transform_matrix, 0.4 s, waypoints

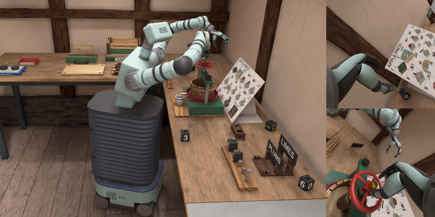R 459 87 1095, 5 17 -98, 24 96 18, 24, tips 13 14 105, 13 64 106, 5 36 60. L 538 360 1111, 33 -9 -94, -91 25 -34, 56, tips 13 -5 104, 18 -73 105, 4 -73 105. Base. Camera 561 -1702 1689, -17 87 -47, 98 21 3
right matrix: -0.970 0.236 0.051 0.459 0.241 0.956 0.169 0.087 -0.009 0.177 -0.984 1.095; gripper: 0.024; thumb: 0.013 0.014 0.105; index: 0.013 0.064 0.106; middle: 0.005 0.036 0.060
left matrix: -0.262 -0.907 0.329 0.538 -0.965 0.246 -0.089 0.360 0.000 -0.341 -0.940 1.111; gripper: 0.056; thumb: 0.013 -0.005 0.104; index: 0.018 -0.073 0.105; middle: 0.004 -0.073 0.105
base: 0.000 0.000 0.000

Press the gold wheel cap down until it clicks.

right matrix: -0.972 0.222 0.080 0.459 0.235 0.921 0.309 0.085 -0.005 0.319 -0.948 1.108; gripper: 0.025; thumb: 0.013 0.013 0.105; index: 0.013 0.065 0.106; middle: 0.005 0.036 0.061
left matrix: -0.261 -0.907 0.329 0.538 -0.965 0.246 -0.089 0.360 0.000 -0.341 -0.940 1.111; index: 0.018 -0.074 0.105
